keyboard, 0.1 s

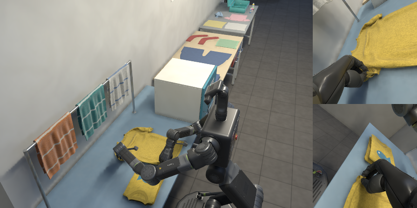R 56 1414 1259, 0 100 0, -49 0 -87, 0, tips 17 48 120, 22 58 126, 4 53 124, -13 50 122, -28 52 109. L -248 1404 1324, 0 100 0, 14 0 -99, 0, tips 15 -57 117, 23 -58 126, 4 -50 123, -12 -51 122, -28 -53 109. Base. Camera 1439, -1 58 82, 100 2 0

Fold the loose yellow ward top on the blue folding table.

R> r2 index -1 -1 0 middle 0 -1 0 L> r4
